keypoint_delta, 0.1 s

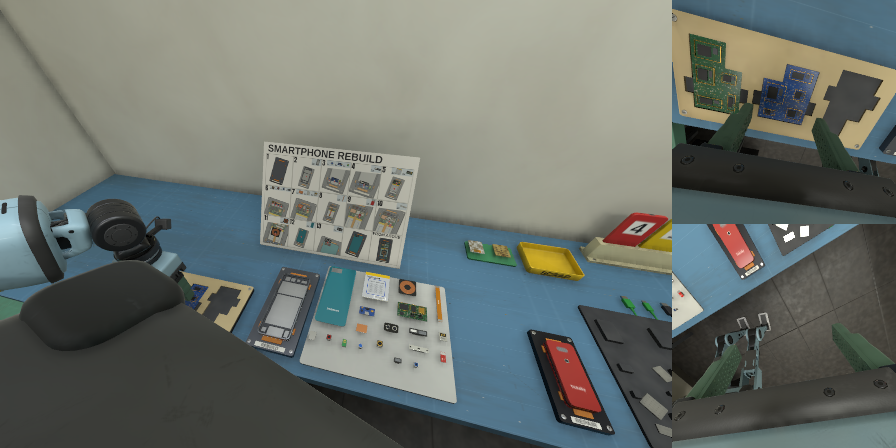R 458 238 -44, 0 100 0, 88 0 -48, 110. L -375 493 305, 0 100 0, 98 0 -22, 72. Base. Head 29 43. Camera 1380, 0 68 73, 100 0 0

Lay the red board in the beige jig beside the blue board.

R500500500 L500500500500501500500500500 B500499499
